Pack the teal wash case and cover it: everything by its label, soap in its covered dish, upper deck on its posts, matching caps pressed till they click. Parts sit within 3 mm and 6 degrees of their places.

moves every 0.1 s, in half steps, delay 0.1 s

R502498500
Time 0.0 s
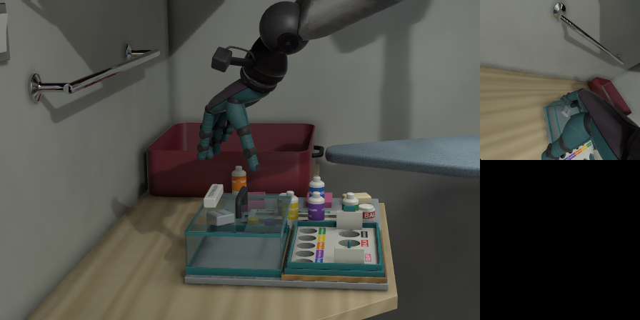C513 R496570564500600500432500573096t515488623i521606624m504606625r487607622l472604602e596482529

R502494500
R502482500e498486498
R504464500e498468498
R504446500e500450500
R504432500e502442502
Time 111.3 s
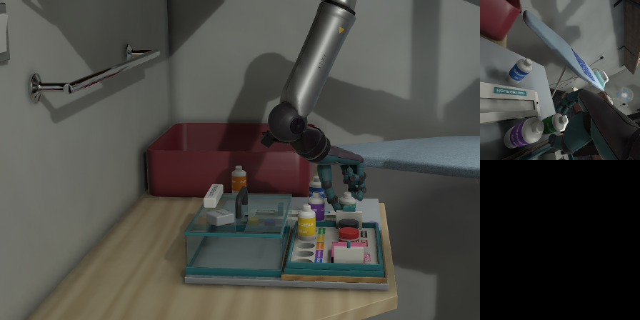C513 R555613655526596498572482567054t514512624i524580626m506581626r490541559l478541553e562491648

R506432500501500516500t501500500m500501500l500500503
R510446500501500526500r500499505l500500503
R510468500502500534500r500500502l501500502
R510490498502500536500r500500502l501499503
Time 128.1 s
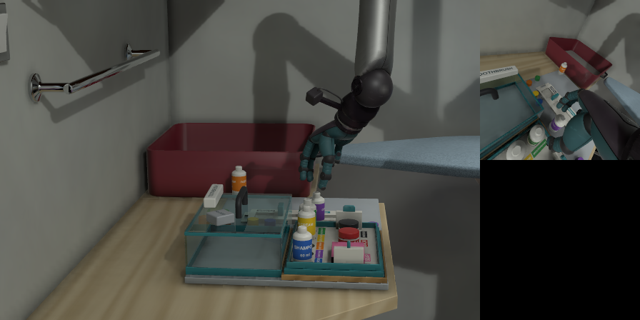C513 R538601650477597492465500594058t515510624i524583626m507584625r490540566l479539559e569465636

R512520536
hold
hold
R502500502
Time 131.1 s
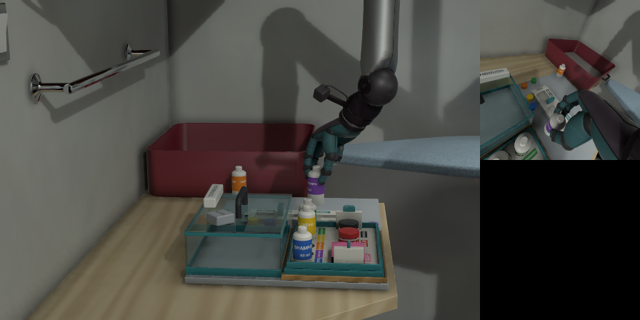C513 R539599655475596490462500593026t515524624i524565625m506565625r490540558l479540553e572463643

R479442391500494500500r500501499l500501499
R476468377500492500500
R476494371
R474514371500494500500r500501499l500500499e475522433
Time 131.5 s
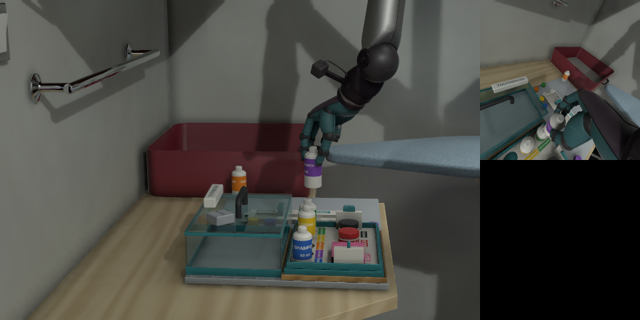C513 R536587639475596489460500591026t515524624i524565626m506565625r490542557l478542552e577452629

R476534375498494500500e461542440
R479552383498494500500
R481572399498494500500
R484588417
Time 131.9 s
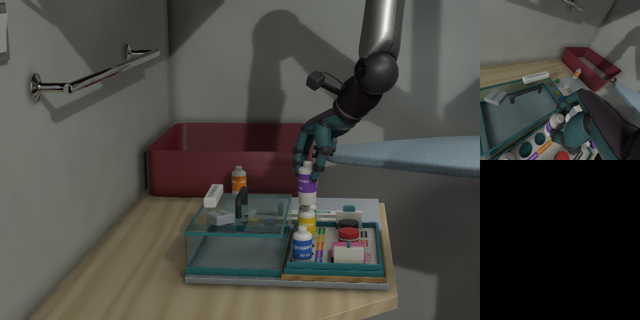C513 R532592619475596488457500590026t515524624i524565626m506565625r490542556l478542551e572458618

R491588440500496500500
R496574466
R499550484
R502526496
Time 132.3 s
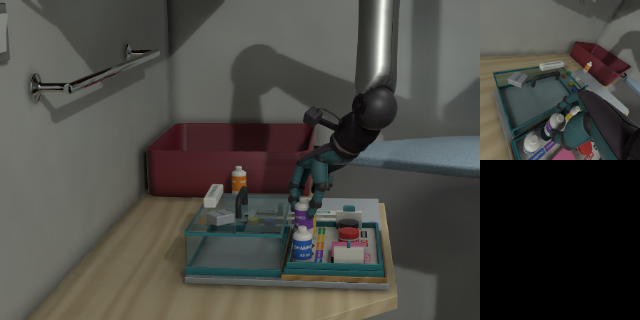C513 R529604608476596488455500589026t515524624i524565626m506565625r490542556l478542551e564471611

hold
hold
hold
hold
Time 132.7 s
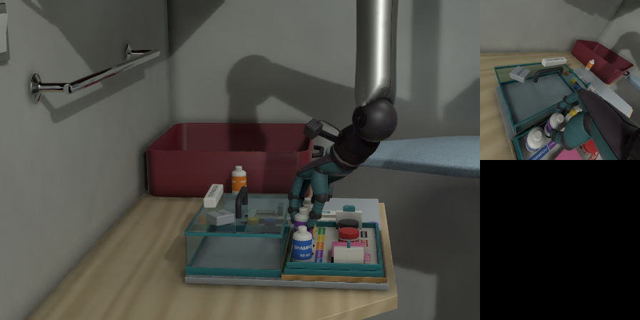C513 R529609607476596488454500589026t515524624i524565626m506565625r490542556l478542551e562475610

R504500502
R504502502
R504512502
R504520502
R502526502
R502524500
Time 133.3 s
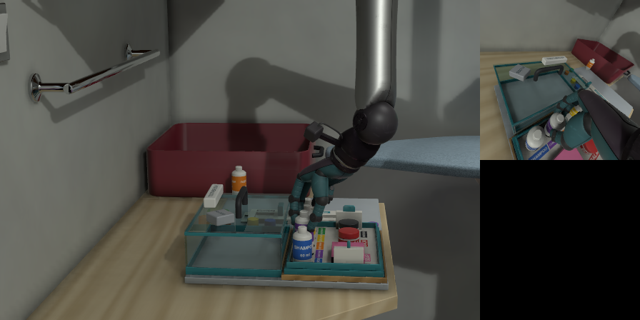C513 R529611607476596487454500589026t515524624i524565626m506565625r490542556l478542551e561477610

R502518500
hold
hold
hold
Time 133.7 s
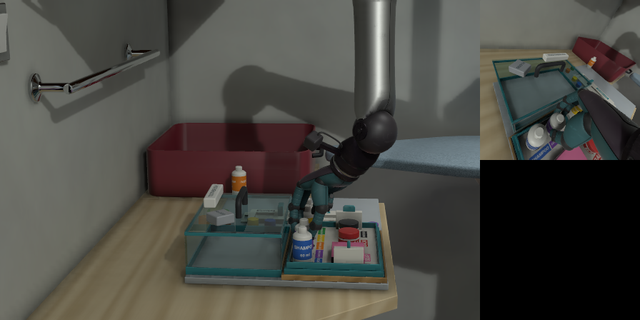C513 R529614607476596488454500589026t515524624i524565626m506565625r490542556l478542551e560480610

R502498502t501513497i499493498m500494498
Rt500505499i500498499m500498499
R502496502t500499500i500501500m500501500
R502492502t500497500i500503500m500503500
R504474500t500495500i500505500m500505500
R502456502t500494500i500510500m500509500r500500503l501498504
R500438508500498500500t500497500i500507500m500507500r500499504l500499503
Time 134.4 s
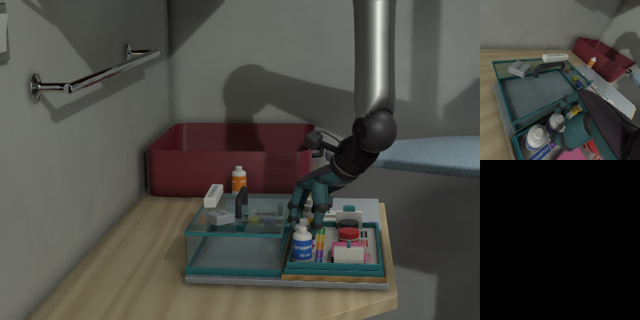C513 R529613607476596487454500589033t515521624i524568625m506568625r490542556l478542551e561479610

R497432524500496500500t501500500m500504500r500498507l501498506
R487440559502488498500r500500504
R476454593504482494500t500501500r500500504l500500503
R468470624506476492500r500500502l500500502
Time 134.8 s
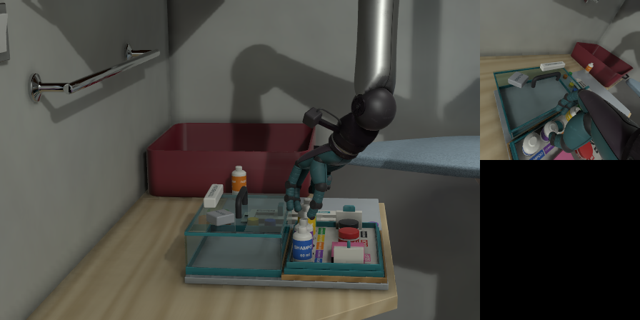C513 R528603610476596487452500588042t515518624i524575626m506575625r490541562l479539556e565469613

R464480638506472492500r500500502l500500502
R463486644506470492500r500500502
R463492646506470492500r500500502
R463494646508470492500r500499501l501500501
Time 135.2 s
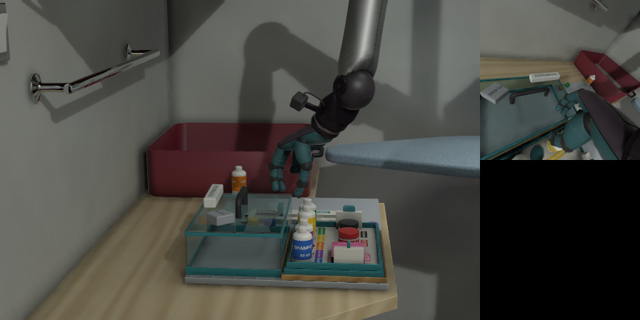C513 R523599630483598487440500580042t515518624i524575626m506575625r490541565l478539559e568464626

R463498648508470494500r500499501
R465500648508470494500
R465502648508472494500
R465504646508472494500
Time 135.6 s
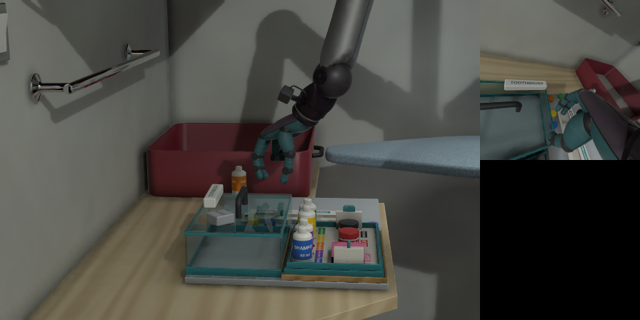C513 R516599654489599488427500568042t515518624i524575626m506575625r490540566l479539560e571465642

R463506646508470494500
R463506646510470496500
R463508646510470496500
R463508646510472496500
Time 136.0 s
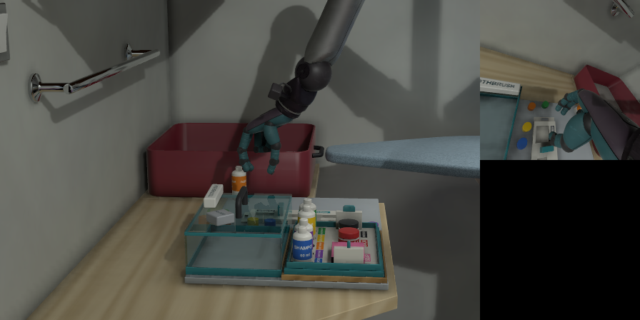C513 R510600677495599491417501555042t515518624i524575626m506575625r490540566l479539560e575470658

R463508646510472496500
R464510642510472498500
R468512634510472498500
R475514611508478500500
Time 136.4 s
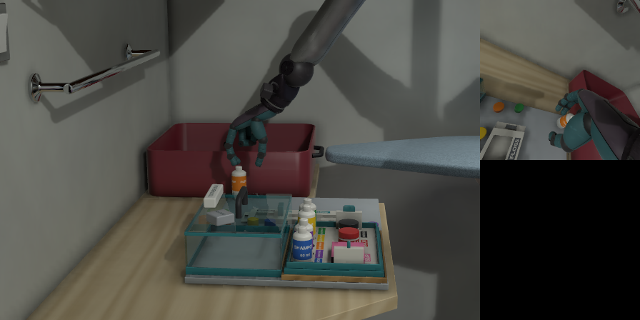C513 R503602701499600496409501541042t515518624i524575626m506575625r490540566l479539560e581481674

R484512583506484500500
R492508548
R497504522
hold
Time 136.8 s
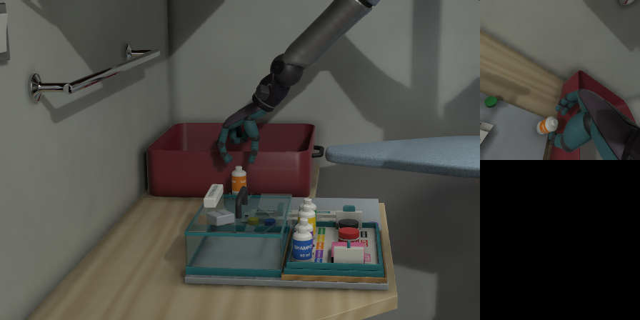C513 R500605716500600499405501531042t515518624i524575626m506575625r490540566l479539560e586492684

hold
hold
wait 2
R500498496
hold
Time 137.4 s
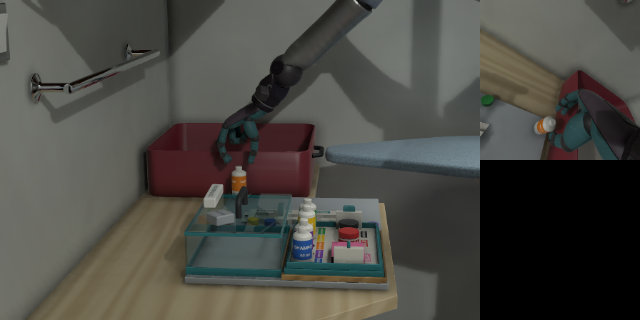C513 R499605717500600500405500531042t515518624i524575626m506575625r490540566l479539560e586493685

R500498496
hold
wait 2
R502508500t500505500i500495500m500495500
R502518500
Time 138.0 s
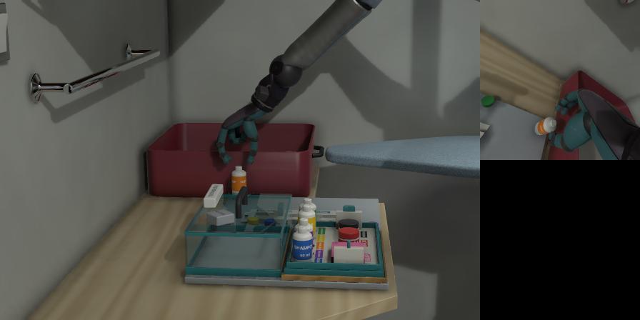C513 R499605717500600500405500531042t515518624i524575626m506575625r490540566l479539560e586493684

R502524500i500494500m500495500
R502524500t500504500i500494500m500495500
R502516498t500504500i500494500m500495500
Rt500504500i500494500m500495500
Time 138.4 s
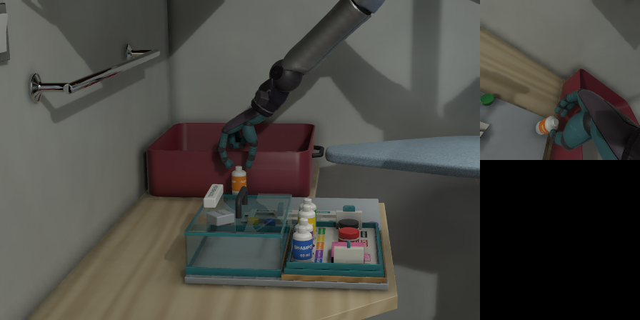C513 R499608717500600500405500531031t515523624i524569626m506569625r490540566l479539560e586496685

Rt500504500i500494500m500495500
Rt500504500i500494500m500495500
Rt500504500i500494500m500495500
Rt500504500i500494500m500495500
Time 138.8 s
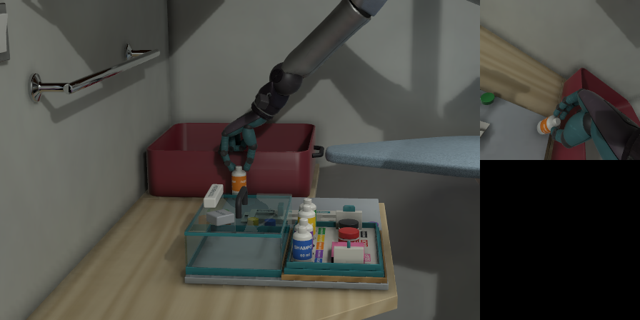C513 R499609717500600500405500531019t515528624i524561626m506563625r490540566l479539560e585497685

Rt500504500i500494500m500495500
Rt500505500i500494500m500500499
Rt500502499i500498499m500499499
Rt501508498i499496498m500496498r500500499l500500499
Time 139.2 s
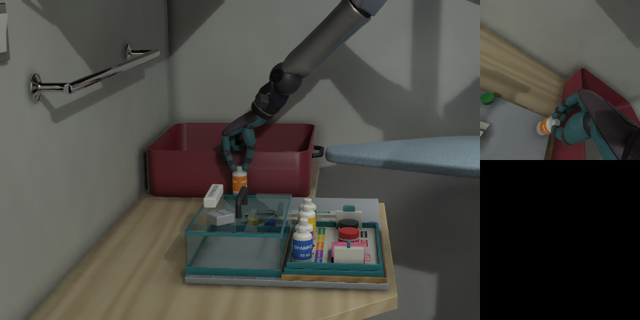C513 R499609717500600500405500531011t515531625i524555626m506559626r490540566l479539560e585497685

Rt502512496i498494497m500494498r500500497l500500497
Rt501510497i498495498m500495499
Rt501511497i498494498r500500497
Rt501510497m499495498r500500497l501500498
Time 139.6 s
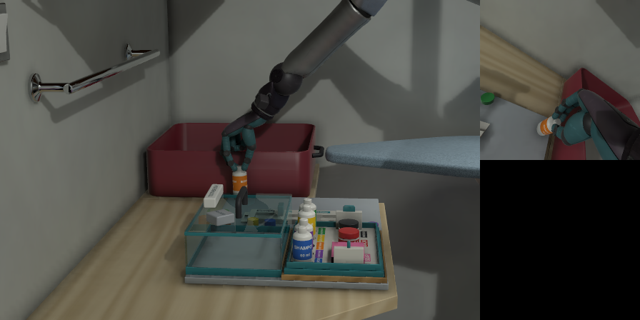C513 R499609717500600500405500531008t515533624i524555625m506557625r490540564l479539557e585497685

Rl501501498
Rr500500497l501501498
R504488496r500500497l500500498
R505470488500502500500
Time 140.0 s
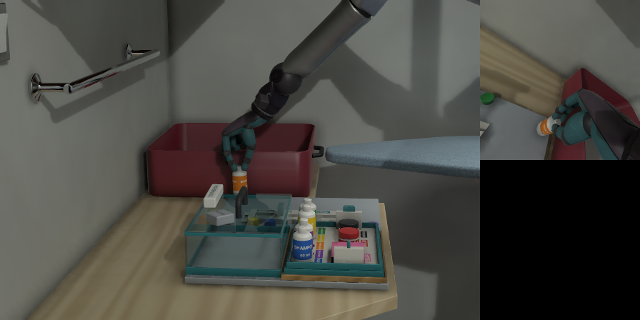C513 R499609717500600500405500531007t515533624i524555626m506557625r490540561l479540555e586497685

R510448465500506500500r500501497l500500498
R521430433500510500500
R530422403500514500500t501511497l500501498
R539424382500516500500t501512496i499493497m500494497r499501499
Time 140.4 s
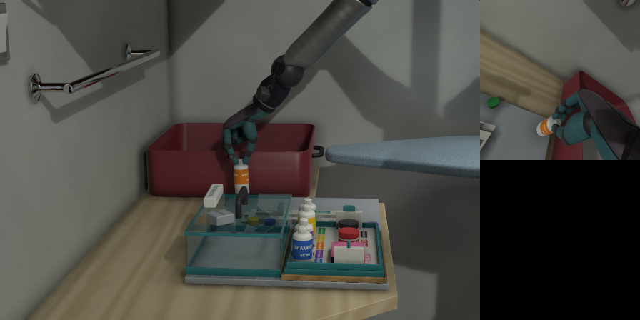C513 R500603712500600500406500533007t515533624i524555626m506557625r491541558l479540553e585488682

R544432372500520500500t501514496i498492497l500501499
R546438368500520500500t501515495m500493497r499501499
R546446366500522498500t502516495i498491497m500492497r500501499l500501499
R548450364500522498500
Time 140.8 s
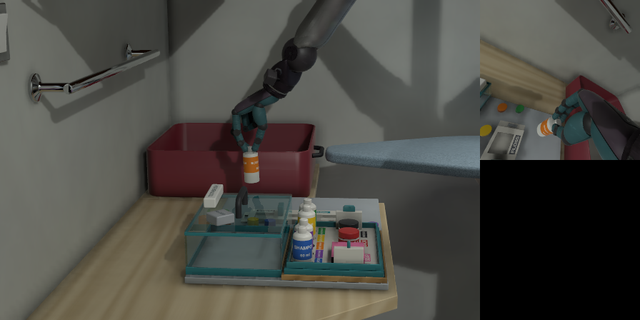C513 R506592692499600500409500542007t515534624i523554625m506557625r490542557l478541551e580468664

R548456362500522500500
R548460362500522500500
R548466360500522500500
R548470360500522498500
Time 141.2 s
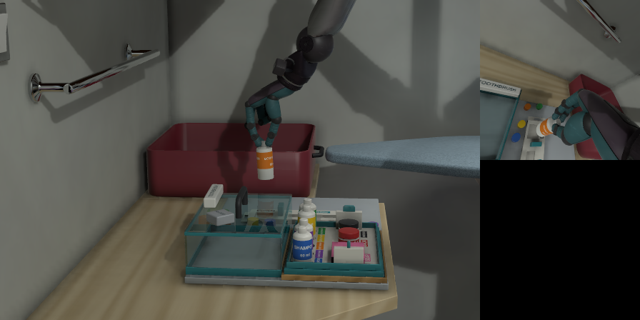C513 R514585670499600500415500553006t515534624i524553626m506557625r490542556l478542551e576456638

R548476358500522498500
R547482356500522498500e532500290
R548492360500520500500
R544502366500520500500
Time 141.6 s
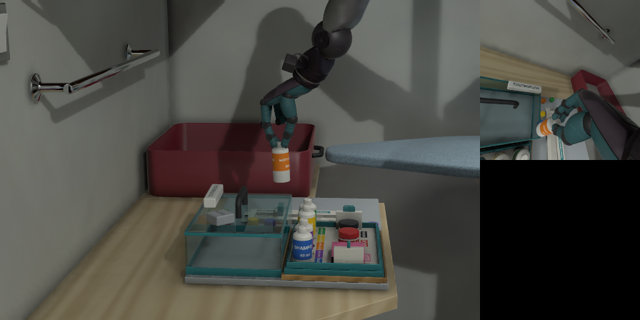C513 R521581647500600500422500563006t515534624i524553626m506557625r490542556l478542551e578452606

R542514374500518500500
R537532382500518500500i498492497m500491496r500501500
R531556398500514502500
R521586431
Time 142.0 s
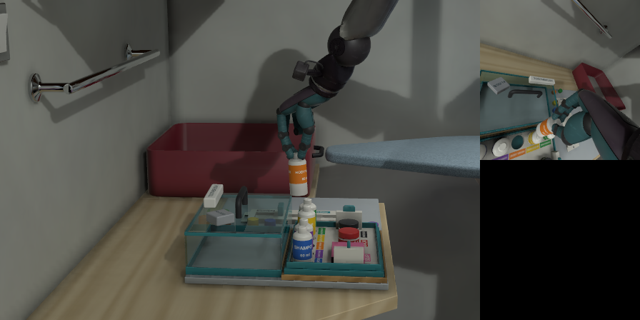C513 R528583626501600500430501571006t515534624i524553626m506557625r490542556l478542551e587461572

R512602463
R507596488500502500500
R504572498
R504542498
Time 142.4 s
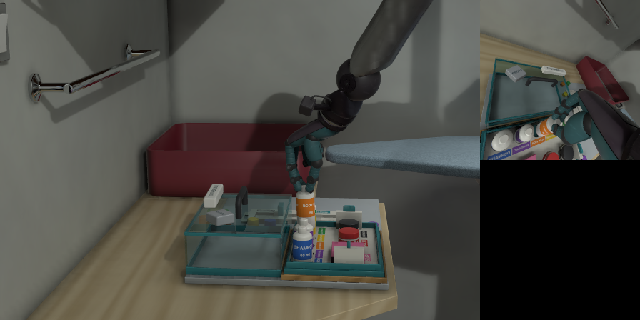C513 R530597618500600500433500574006t515534624i524553626m507557625r490543556l478542551e586474562

hold
hold
R502500502
hold
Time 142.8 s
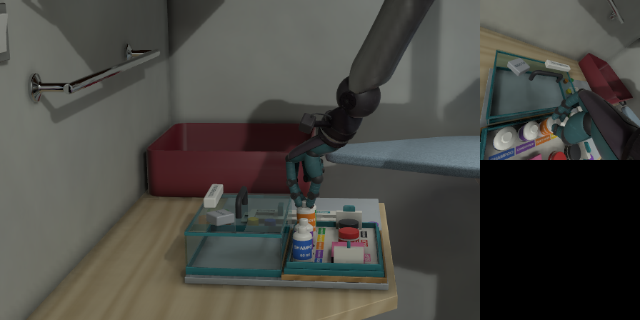C513 R530603617500600500433500574006t515534624i524553626m507557625r490543556l478542551e583477564

hold
R500500502
R498502500
R498510500
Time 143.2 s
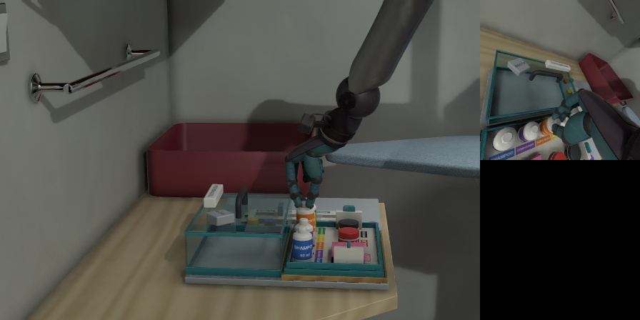C513 R530603617500600500433500574006t515534624i524553626m507557625r490543556l478542551e583477564

R498518500m499490495
R502522502
R502520502
R506520500
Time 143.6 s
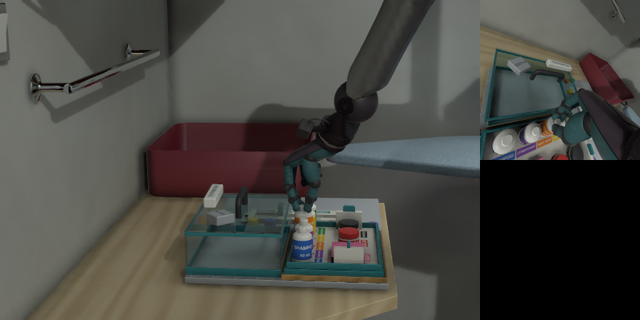C513 R529605618500600500433499574006t515534624i524553626m507557625r490543556l478542551e581479564

R508524498
Rm499492497
R508522494
hold
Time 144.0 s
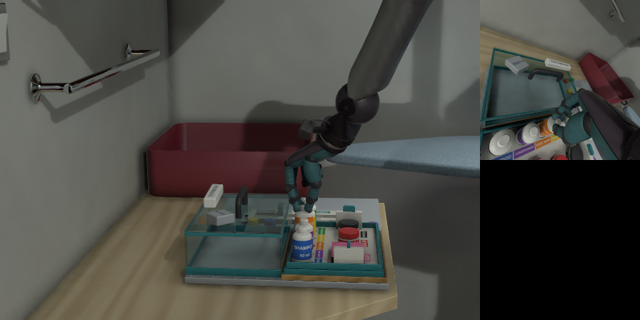C513 R530606618499600500433499574006t514535624i524554626m507558626r490543556l478542551e580479566

hold
hold
R506508492
R506498492
